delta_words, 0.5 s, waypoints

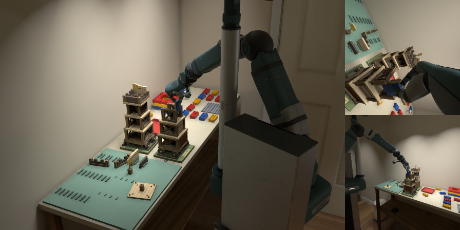R -1 654 1479, 17 89 42, -91 -2 42, 0, tips 16 35 124, 16 55 126, 6 45 63. Base. Camera 931, -1 44 90, 100 3 0

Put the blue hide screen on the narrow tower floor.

R down 11 tipaway 0t502509497i502491497m500500500 B500500500
